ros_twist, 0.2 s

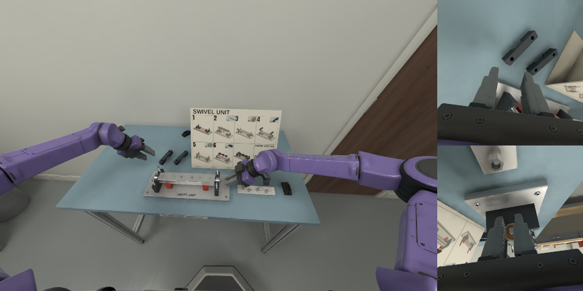R 469 -37 924, 3 68 -73, -100 5 0, 16. L 580 338 964, 32 -31 -89, 25 -88 40, 37. Base. Camera 131 1 1482, 71 1 -71, 1 -100 0

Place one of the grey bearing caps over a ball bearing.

right_twist: {linear: {x: 0.000, y: 0.000, z: 0.000}, angular: {x: 0.00, y: 0.00, z: 0.00}}
right_gripper: {position: 0.016}
left_twist: {linear: {x: 0.128, y: -0.084, z: 0.006}, angular: {x: 0.91, y: -0.62, z: -1.33}}
left_gripper: {position: 0.037}
cmd_vel: {linear: {x: 0.000, y: 0.000}, angular: {z: 0.00}}
